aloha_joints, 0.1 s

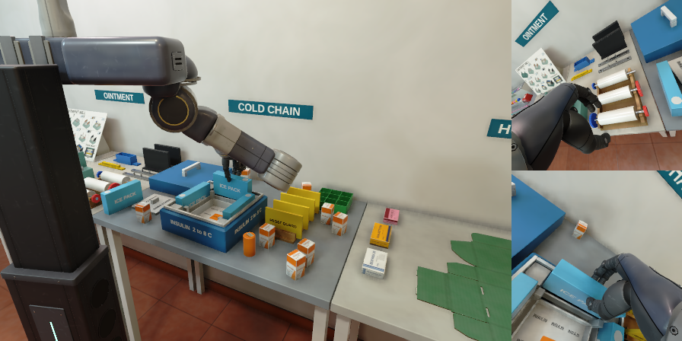R joints 71 55 -101 114 19 -78 70, 466 -253 149, 6 3 -100, 93 -38 4, 27, tips 15 27 124, 23 69 125, 5 69 125, -10 43 56, -22 42 51. L joints 53 27 -8 119 32 -113 -24, 383 389 252, 0 0 -100, -100 0 0, 48, tips 15 -15 124, 23 -78 125, 6 -78 125, -10 -40 66, -21 -39 60. Torso joints 708. Base. Camera -576 -487 589, 92 13 -36, 13 -99 0
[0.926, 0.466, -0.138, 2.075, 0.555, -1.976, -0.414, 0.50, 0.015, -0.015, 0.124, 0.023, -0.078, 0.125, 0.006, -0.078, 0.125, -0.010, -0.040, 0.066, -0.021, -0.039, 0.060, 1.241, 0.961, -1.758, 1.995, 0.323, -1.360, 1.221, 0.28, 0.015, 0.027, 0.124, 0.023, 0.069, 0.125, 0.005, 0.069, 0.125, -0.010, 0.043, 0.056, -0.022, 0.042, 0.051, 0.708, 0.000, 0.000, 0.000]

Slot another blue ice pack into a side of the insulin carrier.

[0.927, 0.465, -0.138, 2.077, 0.556, -1.977, -0.415, 0.50, 0.015, -0.014, 0.124, 0.023, -0.079, 0.125, 0.007, -0.078, 0.125, -0.010, -0.040, 0.067, -0.021, -0.039, 0.059, 1.192, 0.953, -1.764, 1.960, 0.302, -1.391, 1.227, 0.13, 0.017, 0.057, 0.113, 0.022, 0.054, 0.120, 0.005, 0.055, 0.119, -0.010, 0.044, 0.055, -0.021, 0.042, 0.052, 0.709, 0.000, 0.000, 0.000]
